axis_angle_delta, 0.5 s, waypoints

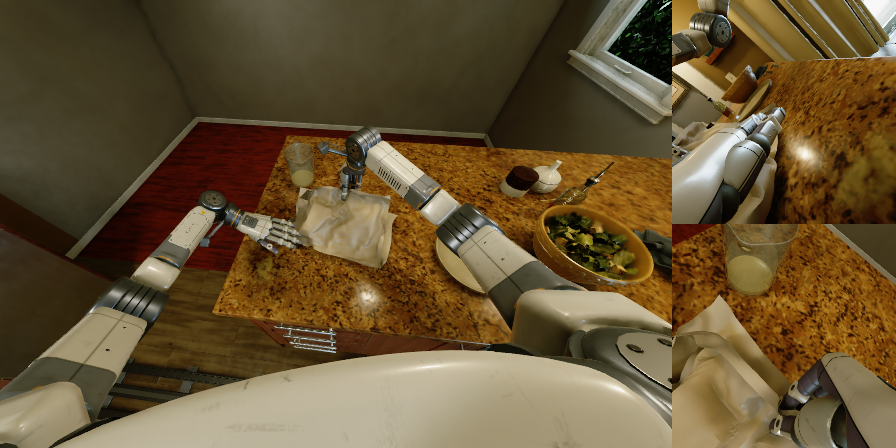R 646 -121 1048, -34 18 -92, 93 -10 -36, 0, tips 14 42 126, 19 54 127, 3 48 126, -13 47 122, -28 49 109. L 547 128 957, -1 -35 -94, 43 84 -32, 28, tips 56 -104 74, 27 -144 97, 5 -150 106, -17 -145 97, -40 -122 85. Base. Head -9 53. Camera 123 -12 1598, 59 -9 -80, -16 -99 0

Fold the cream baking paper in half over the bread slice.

right position: 0.2 0.0 -0.4; rotation: 0.01 0.01 -1.00 1.3; gripper: 0.1; thumb: 0.3 2.1 -0.8; index: 0.0 -1.7 -0.6; middle: 0.1 -0.6 -0.3; little: 0.0 0.1 0.0
left position: -0.9 -0.5 0.4; rotation: 0.06 0.13 0.99 12.3; gripper: 2.9; thumb: 0.0 0.0 0.0; index: 0.0 0.0 0.0; middle: 0.0 -0.3 -0.4; ring: 0.0 0.1 0.1; little: 0.0 0.0 0.0
base: 0.0 0.0 0.0
head: -0.1 0.0
